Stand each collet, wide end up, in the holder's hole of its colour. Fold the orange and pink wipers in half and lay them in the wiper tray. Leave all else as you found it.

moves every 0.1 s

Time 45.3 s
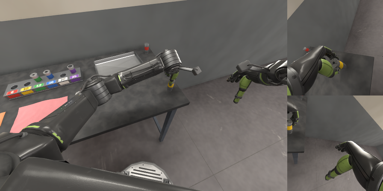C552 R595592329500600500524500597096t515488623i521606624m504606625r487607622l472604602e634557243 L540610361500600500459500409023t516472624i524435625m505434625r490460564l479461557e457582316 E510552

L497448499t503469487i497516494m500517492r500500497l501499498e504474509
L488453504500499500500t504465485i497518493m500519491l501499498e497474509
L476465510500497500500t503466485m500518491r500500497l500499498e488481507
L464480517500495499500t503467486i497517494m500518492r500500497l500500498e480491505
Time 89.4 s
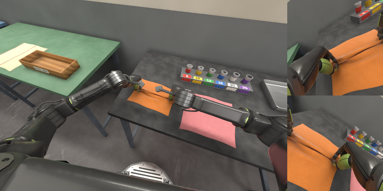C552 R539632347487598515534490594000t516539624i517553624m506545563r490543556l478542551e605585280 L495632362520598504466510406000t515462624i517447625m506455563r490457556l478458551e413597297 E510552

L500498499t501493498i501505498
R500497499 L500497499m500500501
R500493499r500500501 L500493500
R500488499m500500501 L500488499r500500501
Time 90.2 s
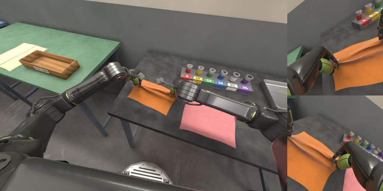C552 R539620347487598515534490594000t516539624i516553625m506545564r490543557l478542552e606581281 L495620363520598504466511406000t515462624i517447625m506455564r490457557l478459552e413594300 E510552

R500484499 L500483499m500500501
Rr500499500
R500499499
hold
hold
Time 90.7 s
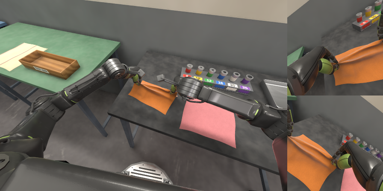C552 R539617347487598515534490594000t516539624i517554625m506545564r490542557l478542552e606579282 L495617363520598504466510406000t515462624i517447625m506455564r490457557l478459552e413592301 E510552

R500485499 L500485498e500491506
R500470499 L500470498
R500460499 L500460499
R500457498 L501457499
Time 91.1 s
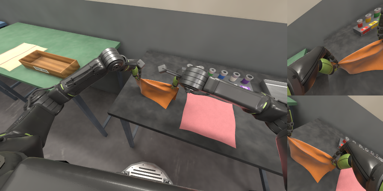C552 R539604347487598516534490594000t516539624i517554625m506545564r490542557l478542552e606574284 L495604362520598504466511406000t515462624i517447625m506455564r490457557l478459552e413587304 E510552

R502455500 L502455500
R505456504 L504456502
R512460512500498500500 L511460508500498500500
R519466521500495500500 L517466513500495500500
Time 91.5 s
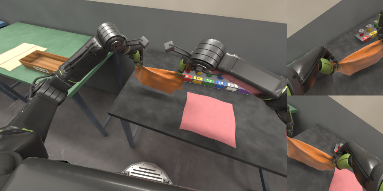C552 R542586351487598515531490594000t516539624i517554625m506545564r490542557l478542552e607564287 L499586366520598504469511406000t515462624i517447625m506455564r490457557l478459552e418579311 E510552

R526474529500493500500 L523474518500493500500
R531481533501492500500e507494495 L527481521500493500500
R532485535501492500500 L529485522500492501500
R532486535501493500500 L528486523501492500500
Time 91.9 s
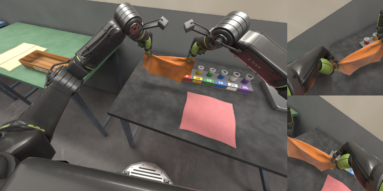C552 R555578366485598513520490598000t516539624i517554625m506545564r490542557l478542552e609560285 L510578375519598506479510403000t515462624i517447625m506455564r490457557l478459552e433571319 E510552

R531485535501493500500 L528486523501492500500
R530487534501493500500 L527487522501492500500
R526488530501493500500 L524488519501493500500
R521491524501495499500 L519490515501495500500
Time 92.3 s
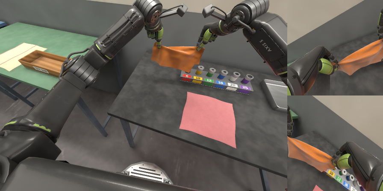C553 R567573381483598511509490599000t516539624i517554625m506545564r490542557l478542552e607555287 L521573385518598508490510401000t515462624i517447625m506455564r490457557l478459552e449563322 E510552

R510494513 L510494508501497499500
R502497503
R498498499500500500500
hold
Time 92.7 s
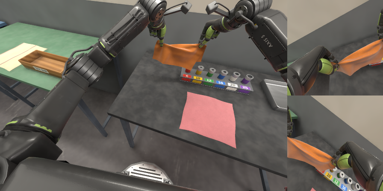C553 R569572383483598511508490599000t516539624i517554625m506545564r490542557l478542552e606554288 L523572387518598509492511401000t515462624i517447625m506455564r490457557l478459552e453561322 E510552

L499499499
hold
hold
hold
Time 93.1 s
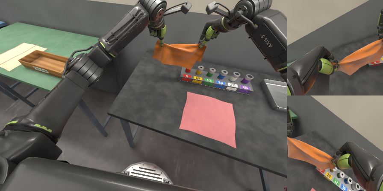C553 R569572383483598511508490599000t516539624i517554625m506545564r490542557l478542552e606554288 L523572387518598509492511401000t515462624i517447625m506455564r490457557l478459552e453561322 E510552

R498499499 L498498499
hold
R498499499
hold
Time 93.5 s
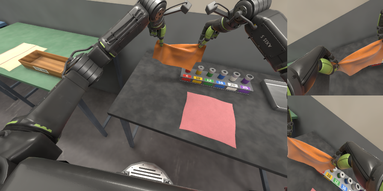C553 R569572383483598511508490599000t516539624i517554625m506545564r490542557l478542552e606554288 L523572387518598509492511401000t515462624i517447625m506455564r490457557l478459552e453561322 E510552

hold
hold
hold
hold
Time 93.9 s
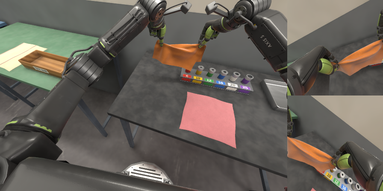C553 R569572383483598511508490599000t516539624i517554625m506545564r490542557l478542552e606554288 L523572387518598509492511401000t515462624i517447625m506455564r490457557l478459552e453561322 E510552

hold
hold
hold
hold
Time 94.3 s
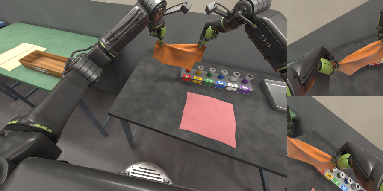C553 R569572383483598511508490599000t516539624i517554625m506545564r490542557l478542552e606554288 L523572387518598509492511401000t515462624i517447625m506455564r490457557l478459552e453561322 E510552

B501497500
B501492499
L501499499 B502486497
B503480496
